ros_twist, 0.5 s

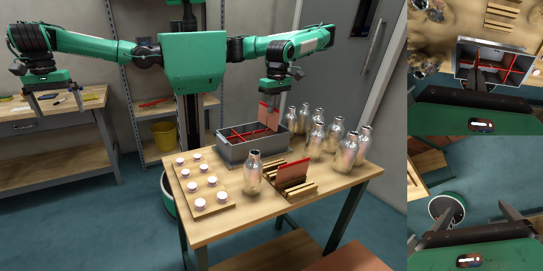R 440 -536 257, 0 0 -100, 0 -100 0, 110. L 527 194 186, 0 0 -100, 7 -100 0, 2. Base. Camera 1134 -253 466, -85 23 -48, 29 96 -4

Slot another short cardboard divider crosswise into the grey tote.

right_twist: {linear: {x: 0.000, y: 0.000, z: 0.000}, angular: {x: 0.00, y: 0.00, z: 0.00}}
right_gripper: {position: 0.110}
left_twist: {linear: {x: 0.000, y: 0.001, z: -0.105}, angular: {x: 0.00, y: 0.00, z: 0.00}}
left_gripper: {position: 0.000}
cmd_vel: {linear: {x: 0.000, y: 0.000}, angular: {z: 0.000}}
